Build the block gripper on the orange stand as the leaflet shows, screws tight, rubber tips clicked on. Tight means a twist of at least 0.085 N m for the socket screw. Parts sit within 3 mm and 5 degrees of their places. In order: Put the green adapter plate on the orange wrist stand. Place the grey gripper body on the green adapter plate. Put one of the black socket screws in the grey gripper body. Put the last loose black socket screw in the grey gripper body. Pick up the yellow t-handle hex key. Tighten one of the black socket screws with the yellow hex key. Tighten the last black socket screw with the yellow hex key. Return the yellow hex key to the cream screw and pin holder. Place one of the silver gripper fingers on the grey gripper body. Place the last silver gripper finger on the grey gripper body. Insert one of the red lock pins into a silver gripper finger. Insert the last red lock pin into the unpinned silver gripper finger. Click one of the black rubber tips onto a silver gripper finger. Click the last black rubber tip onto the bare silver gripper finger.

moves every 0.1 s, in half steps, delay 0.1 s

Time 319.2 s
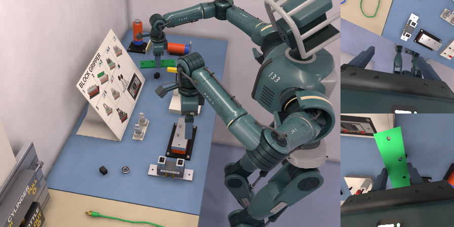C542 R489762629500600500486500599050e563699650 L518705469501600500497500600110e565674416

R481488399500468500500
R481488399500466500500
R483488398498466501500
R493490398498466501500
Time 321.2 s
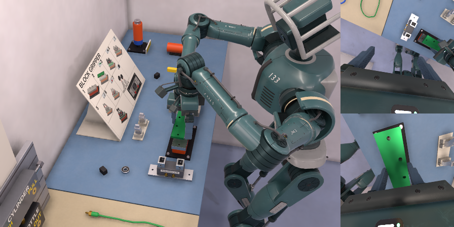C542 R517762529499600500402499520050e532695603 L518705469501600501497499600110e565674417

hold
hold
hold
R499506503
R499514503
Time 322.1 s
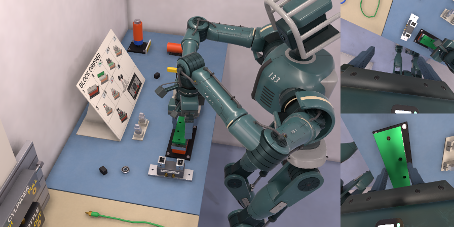C542 R517767529500600499402500519050e532698602 L518705469501600501497499600110e565674416

R500504500
hold
hold
R500508500
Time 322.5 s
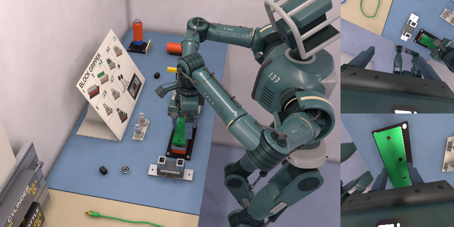C542 R517768529500600499402500519050e532699601 L518705469501600501497499600110e565674416

R500516500
R500516500
R500510500
R500504500
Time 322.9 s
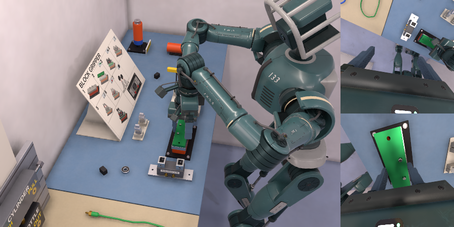C542 R517771529500600499402500519050e532700601 L518705469501600501497499600110e565674416

hold
hold
R501502502500500500514
R500502500500500500513
R500500500
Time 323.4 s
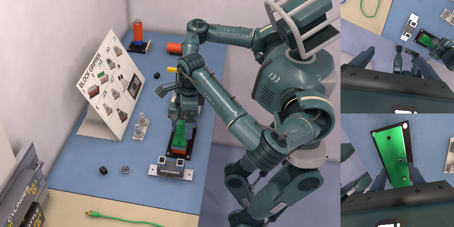C542 R518771529499600499402499519058e531700601 L518705469501600501497499600110e565674416

hold
hold
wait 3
R499478503 L496524508500502500460
R497454509500500500464 L490550517500504500460
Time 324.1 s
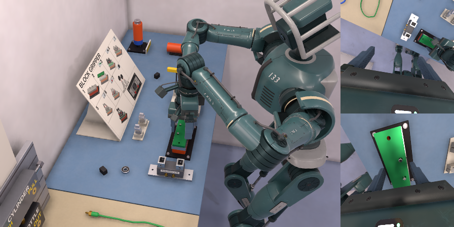C542 R518771529500600499402500519063e532699602 L518705469501600501497499600110e565674416

R487450538 L484570523500506500460
R477456569 L481582525500508500500
R473464587 L481588528500508500500
R471468591 L482588530500508500500e478524510
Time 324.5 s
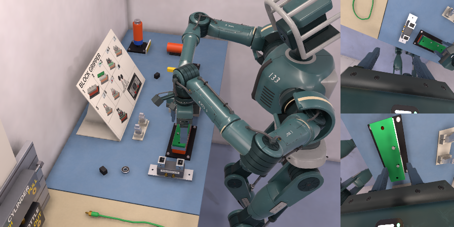C542 R515762537499600499402499519043e534695609 L515719474501600500502500600081e562679417

R472470593 L482590530500508500500
R471470591 L481588528501508502500
R469472592e535488558 L482588527501508502500
R471472591e536486553 L482588527500508500500
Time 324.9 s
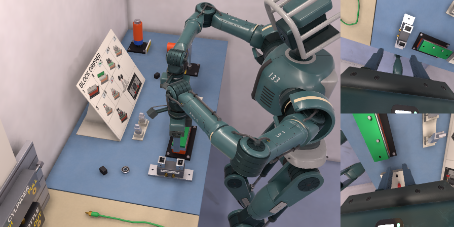C542 R508755557499600499402499519027e541693625 L511739480501600500508500600068e556685420

R472470593502500499500 L482588527500508500500
R472472590 L484584526501508502500
R476476575 L488570518
R482482554 L496552508e491514508
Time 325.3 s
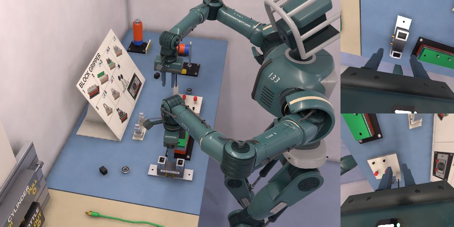C542 R502748577500600499402500519027e549691636 L508758486501600500514500599068e550693425

R491490528 L499530503e495506506
R497498509
L499500498500500500500
R500500500
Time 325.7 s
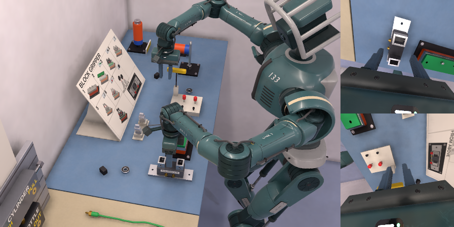C542 R500746585500600500402500519027e552691639 L507765487501600500514500599068e548696426

L500502500
L502516499
L502534499
L502550499
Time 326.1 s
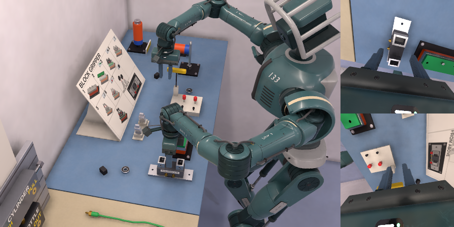C542 R500746585500600500402500519027e552691639 L507768487501600500514500599068e548698426

L502554499498502501483
L502548499
L500536500500500500500
L500520500
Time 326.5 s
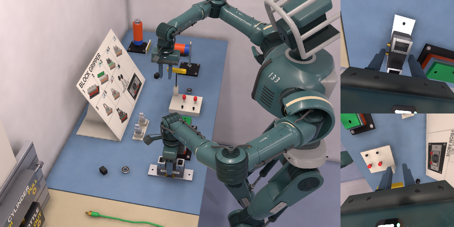C542 R500746585500600500402500519027e552691639 L508777486501600500515500599055e547702427

hold
hold
L500498500500500500460
L500500500500500500460
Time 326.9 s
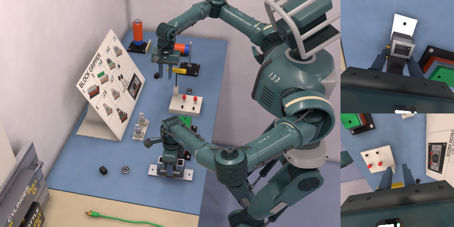C542 R500746585500600500402500519027e552691639 L508780486501600500515500599051e547703427

L500500500500500500460
L500500500500500500460
L500500500500500500490
L500500500500500500490
L500500500500500500490
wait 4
L497472502500490500500
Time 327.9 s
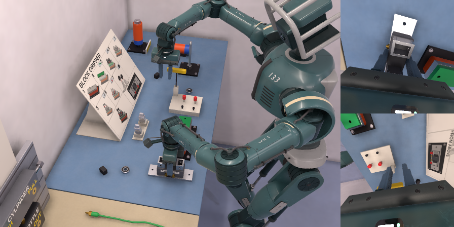C542 R500746585500600500402500519027e552691639 L508780486501600500515500599044e547703427

L495442506500478500500e499466503
L490414514500458500500
L494406523500438500500
L502416538499428503500
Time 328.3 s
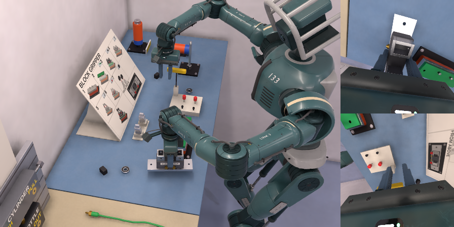C542 R500746585500600500402500519027e552691639 L506767488501600500491500600044e547698428

L513434554498426501500
L526454572500426500500e477470545
L534470584500426500500e476472550
L535480590501426502500e475476559
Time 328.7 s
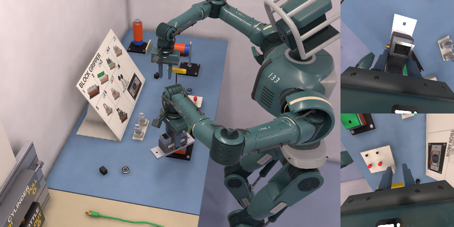C542 R500746585500600500402500519027e552691639 L511755504501600499434501575044e542689438

L532486592501426502500e473484570
L529492594500428500500e475486576
L524500588500434500500e479488575
L517516563501452502500
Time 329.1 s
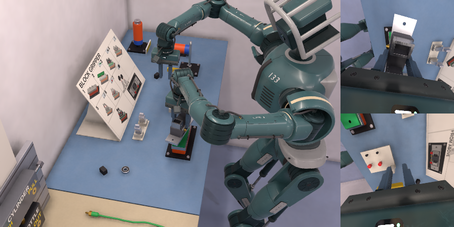C542 R500746585500600500402500519027e552691639 L517753522501600499407502536044e538687449

L508528533501472502500
L505522511
hold
L500496500500500500500
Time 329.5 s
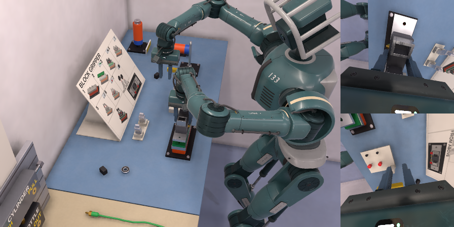C542 R500746585500600500402500519027e552691639 L518758528501600500402501519044e536688458

hold
L500498500
L500504500
L498512501
L498512501
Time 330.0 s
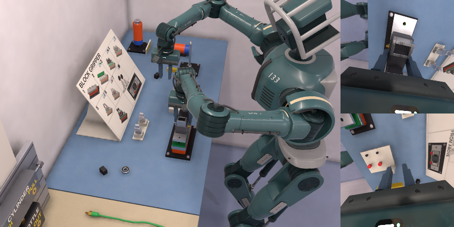C542 R500746585500600500402500519027e552691639 L518759528501600500402501519044e536688458

L500510500
L500512500
L502514499
L500508500
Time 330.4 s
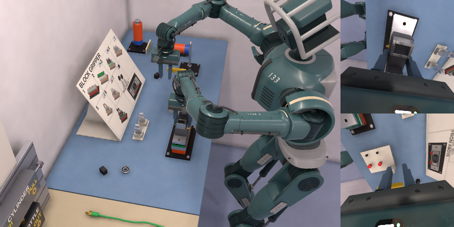C542 R500746585500600500402500519027e552691639 L518762528501600499402501519044e535690458

hold
hold
L500502500500500500514
L500502500500500500513
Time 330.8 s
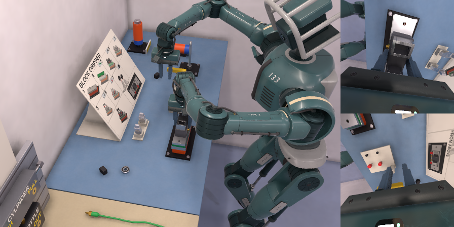C542 R500746585500600500402500519027e552691639 L518763528501600500402501519044e535691458

hold
hold
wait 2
L500480500
L500458500
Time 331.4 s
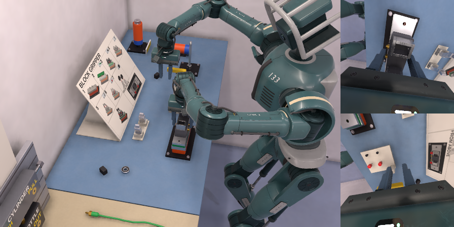C542 R500746585500600500402500519027e552691639 L518763528501600500402501519057e535690458

L498438501
L492432496e509462496
L473440475500504500500
R503504498 L455460449500510500489
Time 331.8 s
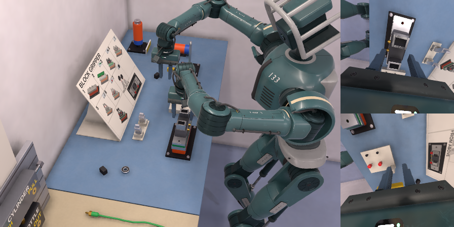C542 R500746585500600500402500519027e552691639 L517752528501600500402501519057e536685457

R516520489 L453490428499512498500
R534540482 L456512419500512500500
R549556476 L462524414500512500500
R559568469 L465526410500512500500
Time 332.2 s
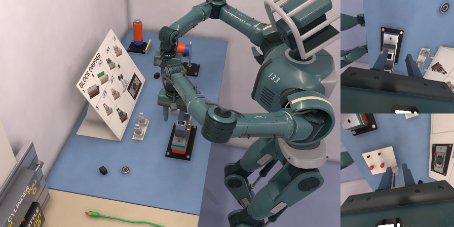C542 R503750582500600500402500519027e552693640 L508748514501600500404501527046e539685447

R560572468 L466526412500512500500e519514450
R557572470 L463526411500512500500
R540564480 L461526412500512500500
R521554488e493516493 L460526414500512500500
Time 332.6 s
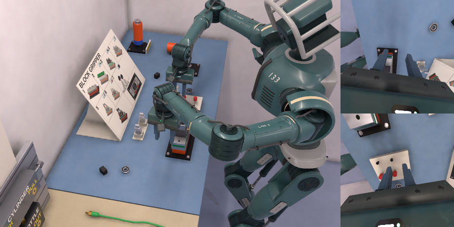C542 R516766576499600500402499519027e552698641 L500754495501600500407501536046e544689435

R507530495 L459526416498510501500
R502510499 L458528415498510501500
L456528416500512500500
L456528416500512500500e506514488
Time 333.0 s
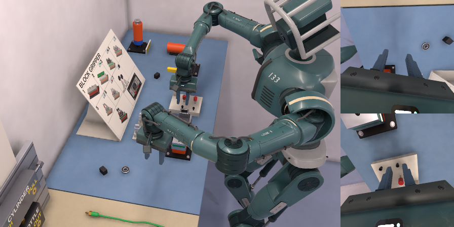C542 R519773574500600500402500519027e551701640 L491760476501600500410501543046e547694428

L457526420500512500500e504510495
L459524419498512501500
L466522433500510500500
L475516449500506500500
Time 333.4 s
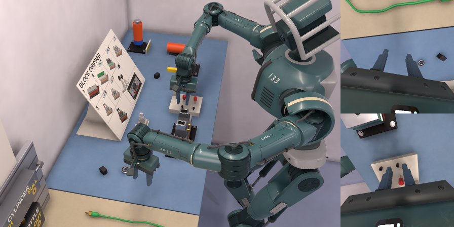C542 R519773574500600500402500519027e551701640 L482766458501600500414501551046e548698427

L486510473
hold
hold
hold
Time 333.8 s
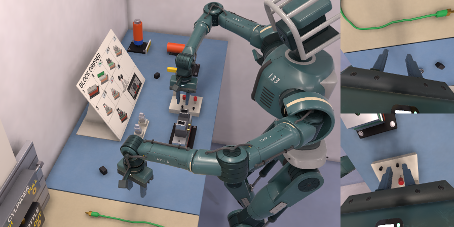C542 R519773574500600500402500519027e551701640 L479768451501600500416501554046e548700427

R498512501
R498524501500500500490
R499530503
R501526502
